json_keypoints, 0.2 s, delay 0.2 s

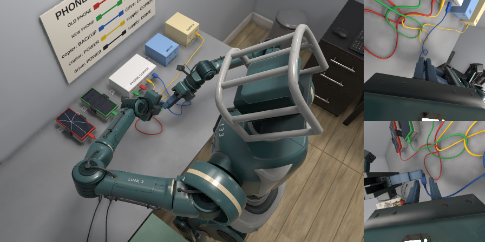R 406 -64 121, 34 67 -67, -1 -71 -71, 24. L 432 -50 122, 0 -71 -71, 1 -71 71, 7. Base. Camera -4 475 1122, 27 -44 -85, -80 -60 5
{"right": {"points": [365.9, -143.8, 201.3, 406.3, -48.3, 136.9, 406.0, -79.4, 105.8]}, "left": {"points": [431.8, 35.4, 207.0, 431.9, -58.9, 131.6, 431.6, -40.2, 112.8]}, "base": [0.0, 0.0, 0.000]}

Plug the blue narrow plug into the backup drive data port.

{"right": {"points": [366.9, -140.7, 198.2, 407.3, -45.3, 133.9, 407.1, -76.3, 102.8]}, "left": {"points": [431.8, 35.4, 207.0, 431.9, -56.6, 129.3, 431.6, -42.5, 115.2]}}
